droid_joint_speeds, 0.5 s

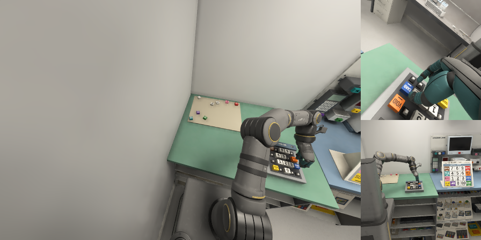R joints -6 56 -61 79 10 87 131, 363 -307 80, -2 -21 -98, -100 -4 3, 14, tips 13 21 104, 13 58 105, 5 36 57. Torso joints 470. Base. Camera 14 178 638, 62 17 -77, 26 -97 0

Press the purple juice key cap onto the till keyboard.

[-1.03, -0.53, -0.03, 0.74, -0.49, -0.74, -0.46, 0.81, 0.000, 0.000, 0.000, -0.002, 0.001, 0.000, 0.000, 0.000, 0.005, 0.000, 0.000, 0.000, 0.000]
